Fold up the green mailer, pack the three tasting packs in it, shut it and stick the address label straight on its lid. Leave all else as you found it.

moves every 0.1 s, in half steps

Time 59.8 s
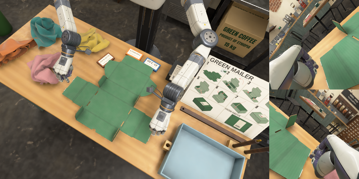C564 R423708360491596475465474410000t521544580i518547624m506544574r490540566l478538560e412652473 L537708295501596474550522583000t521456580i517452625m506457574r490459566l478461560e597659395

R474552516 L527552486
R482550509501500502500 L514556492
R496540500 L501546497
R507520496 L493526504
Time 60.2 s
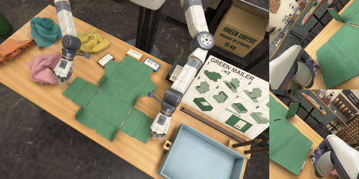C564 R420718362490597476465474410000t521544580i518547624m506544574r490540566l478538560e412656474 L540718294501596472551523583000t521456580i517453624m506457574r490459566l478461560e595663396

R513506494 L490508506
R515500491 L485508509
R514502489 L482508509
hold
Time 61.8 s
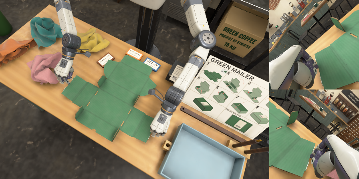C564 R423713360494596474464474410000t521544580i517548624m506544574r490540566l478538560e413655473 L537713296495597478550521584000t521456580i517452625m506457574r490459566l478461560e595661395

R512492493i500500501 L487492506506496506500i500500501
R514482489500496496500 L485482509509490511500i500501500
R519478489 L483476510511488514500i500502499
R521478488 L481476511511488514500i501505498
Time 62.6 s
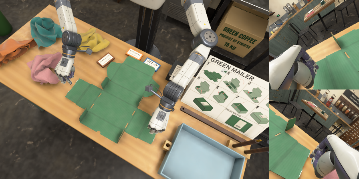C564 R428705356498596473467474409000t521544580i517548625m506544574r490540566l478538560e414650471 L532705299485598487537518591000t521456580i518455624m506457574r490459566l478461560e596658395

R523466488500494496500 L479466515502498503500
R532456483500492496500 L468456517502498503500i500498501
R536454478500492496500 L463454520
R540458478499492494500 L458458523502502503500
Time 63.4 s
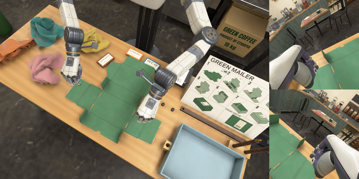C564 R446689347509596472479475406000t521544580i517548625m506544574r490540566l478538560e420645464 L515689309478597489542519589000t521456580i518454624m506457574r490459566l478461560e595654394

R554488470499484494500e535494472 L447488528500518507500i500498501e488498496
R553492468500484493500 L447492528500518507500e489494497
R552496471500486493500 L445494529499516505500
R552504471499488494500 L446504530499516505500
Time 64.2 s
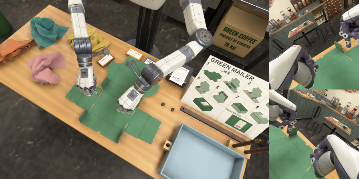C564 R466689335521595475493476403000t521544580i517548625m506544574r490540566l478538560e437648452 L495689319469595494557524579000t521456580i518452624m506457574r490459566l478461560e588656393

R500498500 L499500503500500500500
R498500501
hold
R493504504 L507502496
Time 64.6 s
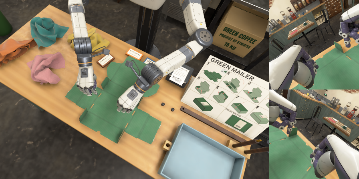C564 R465689336521595475493476403000t521544580i517548625m506544574r490540566l478538560e438648452 L495690320469595494557524579000t521456580i518452624m506457574r490459566l478461560e588656393

R465512528501508506500 L539508483498492492500
R436522553503516512500e427484546 L573516470495484484500
R418528566502522515500e422484552 L590518467496480481500
R417532567504522514500e430492554 L593522465495480480500
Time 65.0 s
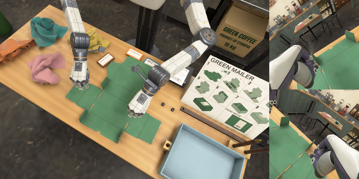C564 R452694346510596474483476404000t521544580i517548625m506544574r490540566l478538560e426646459 L510693313480597488550520584000t521456580i518452624m506457574r490459566l478461560e594655394

R417534564504520514500e439498553 L594522462495480480500
R418538561504520514500e450504544 L594526462495480480500
R418546557505522516500 L591528461495482480500
R421554550505522516500 L588536461495482480500
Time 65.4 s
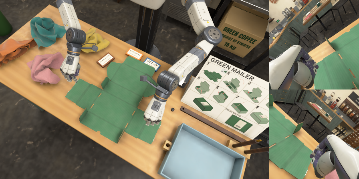C564 R434703359495597476471476407000t521544580i517548625m506544574r490540566l478538560e415647469 L530698305496598483541517589000t521456580i518452624m506457574r490459566l478461560e599654395

R433568540505522516500 L585544458495480480500
R452574529504520514500 L578552460495480480500
R476552514e501518502 L562566467495480480500
R493522504 L542576477495482480500e472520496
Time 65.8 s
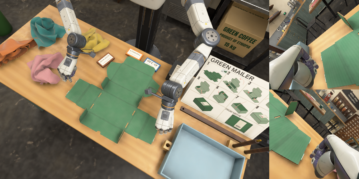C564 R425715365486597479463475410000t521544580i517548625m506544574r490540566l478538560e412653473 L546711297513597480530515594000t521456580i518452624m506457574r490459566l478461560e598657395

R502512499 L519566489496488486500
R503522498 L502546496497496495500
R507518496 L488526503500508500500
R509506495 L481508504500516500500
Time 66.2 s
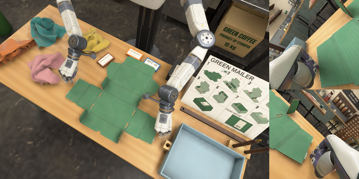C564 R426718364486597479463476410000t521544580i517548625m506544574r490540566l478538560e414654472 L546718296517596478531516594000t521456580i517453624m506457574r490459566l478461560e594660395

R510502494 L477508505500522500500
R509502492 L476508503500522500500
R509502492 L475508501501522502500
R508500493 L476506503502522503500i499499500
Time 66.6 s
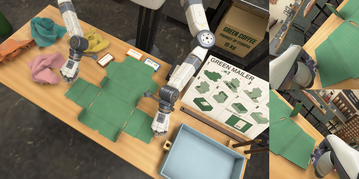C564 R427718363485597480463476410000t521544580i517548625m506544574r490540566l478538560e415655471 L543718296514596476543516589000t521456580i517453624m506457574r490459566l478461560e595661395

R507494496499498494500i500499500 L483498503507516512500
R507484496494496487500 L487486501513510522500
R509476495493496485500 L489476502515502528500i499498501
R513474494493496485500 L487470506513496529500
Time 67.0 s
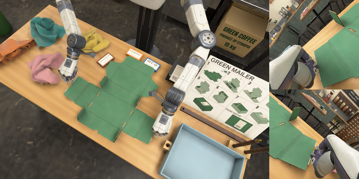C564 R427715363492597477462476411000t521544580i517547624m506544574r490540566l478538560e413654472 L541716296501598482547515587000t521456580i517452625m506457574r490459566l478461560e596661395

R517470494494494487500 L484468508510488524500
R518468491494494487500 L480468510509482518500
R520470490496496489500i500502501 L476468510504482511500i500501500e508480498
R519472489497498490500 L474470511502484508500i501505499
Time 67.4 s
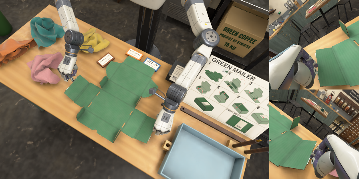C564 R430708361501596473463475411000t521544580i518547624m506544574r490540566l478538560e412653474 L539708298490599486533516593000t521456580i516447626m506457574r490459566l478461560e598658395

R515482491499498494500i499502501 L480480510502490503500i501506498
R509494495 Li501505499
Li500502499
hold
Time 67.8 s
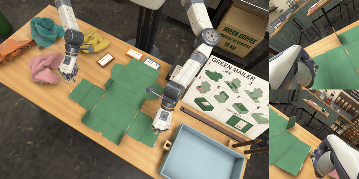C564 R432706360503596473463476410000t521544580i517547624m506544574r490540566l478538560e412652473 L537707299489599487530516594000t521456580i517454624m506457574r490459566l478461560e598657395

Ri500501500 Li500499500
Li500498501
Li500498501
R498500501i500502501 L500500500
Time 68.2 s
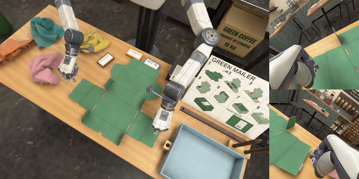C564 R432706360503596473463476410000t521544580i518546624m506544574r490540566l478538560e412652473 L537707299489599487530516594000t521456580i518453624m506457574r490459566l478461560e598657395

Ri500502501
hold
hold
R495514499499500498500e500500500 L465498516
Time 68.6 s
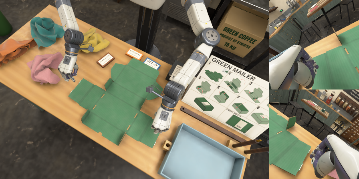C564 R432706361503596473463476410000t521544580i518547624m506544574r490540566l478538560e412652473 L536707299489599487530516594000t521456580i518452624m506457574r490459566l478461560e598657395

R487528498 L432496534500502500500
R485536498499500498500 L411496542498510501500
R488536496 L414498540497518502500
R499534494499498498500 L417504541495522503500
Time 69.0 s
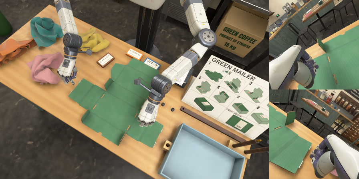C564 R429714360504596472463476410000t521544580i518547624m506544574r490540566l478538560e412654473 L519706308487598486538518591000t521456580i518452624m506457574r490459566l478461560e594658394

R506534494 L422512540495522503500e480508498
R505522497 L423522542495522503500e477510497
L423528542495522503500
L425538543495524503500
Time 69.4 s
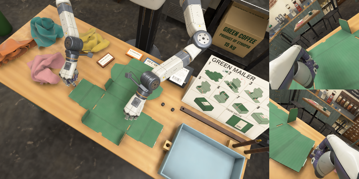C564 R430717359505596472463476410000t521544580i518547624m506544574r490540566l478538560e414657473 L502711317483597485552522583000t521456580i518452624m506457574r490459566l478461560e590660394

L435540539495522503500
L461540524497514502500
R502500499 L486536508
R510498494 L498522501
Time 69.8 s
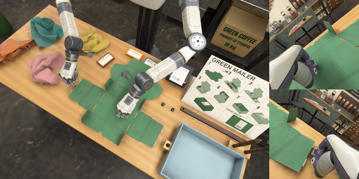C564 R430717359505596472463476410000t521544580i518547624m506544574r490540566l478538560e413657473 L495718321480597484558525578000t521456580i518453624m506457574r490459566l478461560e586665395

R520496490
R521484488 Li499499500
R518468487
R524458486498500501500i499501500
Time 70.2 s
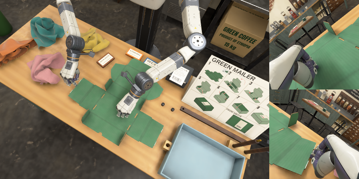C564 R433714358505596472463476410000t521544580i518547624m506544574r490540566l478538560e415656471 L495718321480597484558525578000t521456580i517454624m506457574r490459566l478461560e586665395

R527460486e508478486 Li499498501
R530462484498498501500e510476485 Li499497501
R532464483497494499500
R539458479497492499500i499503501
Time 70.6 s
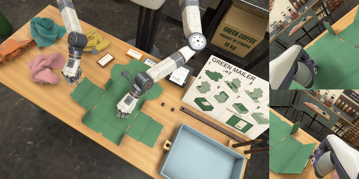C564 R438704354504595470465473410000t521544580i517546624m506544574r490540566l478538560e416652468 L495718321480597484558525578000t521456580i517452624m506457574r490459566l478461560e586665395

R547454474497492499500
R551452469497492502500i499503501 L502512499
R555454467497492502500
R556460466498492501500e534478470
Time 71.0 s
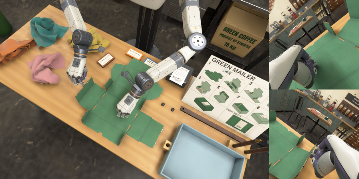C564 R449694348505595468470471409000t521544580i517548625m506544574r490540566l478538560e421648463 L495718321480597484558525578000t521456580i517452624m506457574r490459566l478461560e586665395

R558468465496494500500e537480468
R562478463496494500500
R565488461496494500500
R565496461495496499500
